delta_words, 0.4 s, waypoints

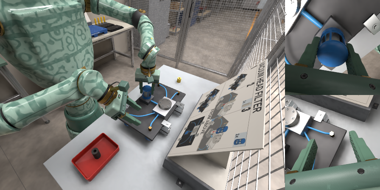R -16 387 307, 70 71 -2, -1 -1 -100, 60. L 27 441 504, 0 100 0, -99 0 15, 46. Camera 568, 1 68 73, 100 -1 0

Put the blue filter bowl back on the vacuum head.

R down 1 near 1 tipaway 0 L down 4 near 2 cw 51 close 12
